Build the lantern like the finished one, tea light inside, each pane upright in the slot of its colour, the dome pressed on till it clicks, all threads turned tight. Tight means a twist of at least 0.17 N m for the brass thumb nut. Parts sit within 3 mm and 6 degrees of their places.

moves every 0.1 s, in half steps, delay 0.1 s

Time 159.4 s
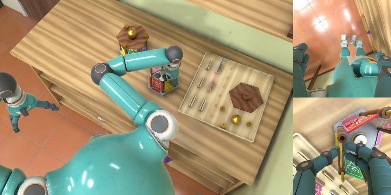C563 R520785419496600507448492585013t500484645i512515647m488515646e450728393 L396719344500600499588501547126t500575645i512426647m488426647e337686305

R500498500
hold
hold
R500474500
R503446501500498500500
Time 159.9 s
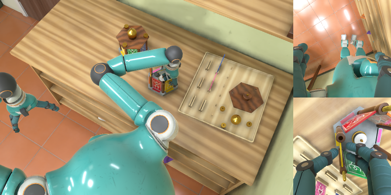C563 R520784419496600507452492588013t500484645i512515647m488515646e450727393 L396719344500600499588501547126t500575645i512426647m488426647e337686305

R513428502500490500500
R527426503497482499500
R555448503496476498500
R581478504496474498500e569472550
R605502506496470498500e591484561
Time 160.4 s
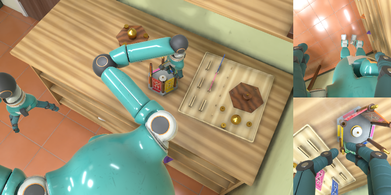C563 R528768419496600505440494580013t500484645i512515647m488515646e460716401 L396719344500600499588501547126t500575645i512426647m488426647e337686305

R619516505496464498500
R628522505498462497500
R626520506497464495500
R619520505497466495500
R607520505500468496500
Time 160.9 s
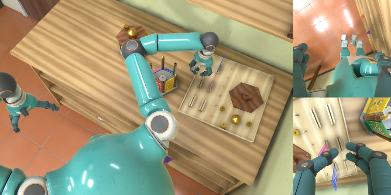C563 R564773421498600500416498554013t500484645i512515647m488515646e490718415 L396719344500600499588501547126t500575645i512426647m488426647e337686305

R574518503500476496500
R539514500501488497500
R514508501501494497500
hold
R498500501500500500500
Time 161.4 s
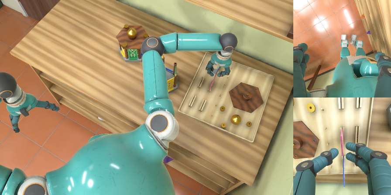C563 R575776421500600500410500543013t500484645i512515647m488515646e500720417 L396719344500600499588501547126t500575645i512426647m488426647e337686305

hold
hold
R500508500
R500520500
R499532498
